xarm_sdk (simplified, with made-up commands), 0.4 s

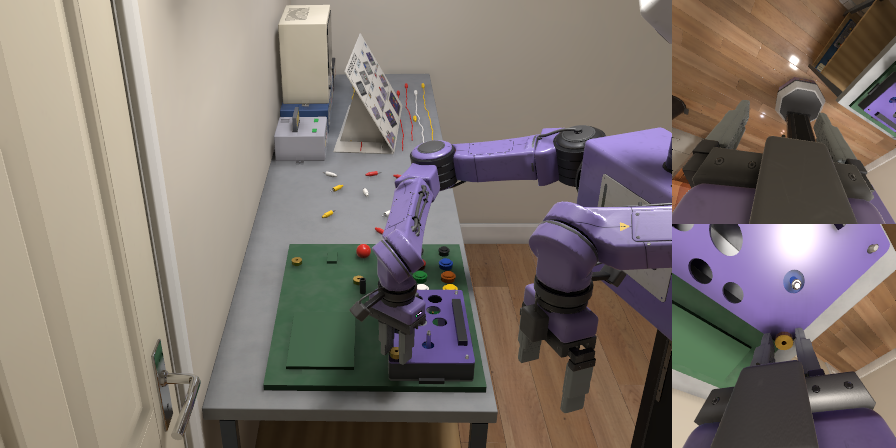R 496 -142 75, 0 0 -100, -50 87 0, 32. L 439 242 307, 0 0 -100, 0 -100 0, 94. Base. Camera 939 897 982, -27 -83 -49, -95 32 -2
right.set_servo_cartesian([496.1, -142.4, 75.1, 180.0, -0.1, -150.2])
right.set_gripper_position(291)
left.set_servo_cartesian([439.2, 242.1, 307.1, 180.0, 0.0, 0.0])
left.set_gripper_position(850)
base.move(0.0, 0.0, 0.0)

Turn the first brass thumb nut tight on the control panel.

right.set_servo_cartesian([496.0, -142.5, 75.1, 180.0, -0.1, -167.3])
right.set_gripper_position(1)
left.set_servo_cartesian([439.2, 241.9, 307.1, 180.0, 0.0, 0.0])
base.move(-0.2, 0.0, 0.0)
